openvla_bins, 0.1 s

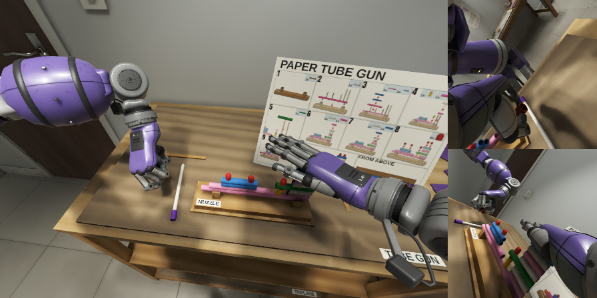R 150 76 378, -28 34 90, -55 -82 14, 30, tips 56 104 74, 27 143 97, 4 154 102, -18 145 98. L -145 70 436, 38 62 69, 12 -77 63, 7, tips 17 -31 106, 18 -61 108, 7 -45 63, -10 -43 56. Base. Head 28 46. Camera 435, 0 -70 -72

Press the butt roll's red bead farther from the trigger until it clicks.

128 124 124 128 129 128 78 128 128 128 128 128 128 128 128 128 128 128 128 128 128 128 128 128 128 0 128 128 128 128 128 128 128 128 128 128 128 128 128 128 128 128 128
